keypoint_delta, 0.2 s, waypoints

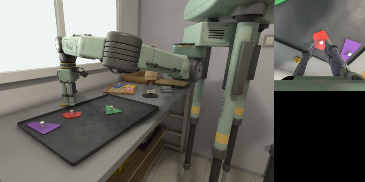R -295 241 672, 1 100 1, -11 1 -99, 33. Base. Camera 319, 1 27 96, 100 -2 0

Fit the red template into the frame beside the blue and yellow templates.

R497513495499500498499499498 B500500500
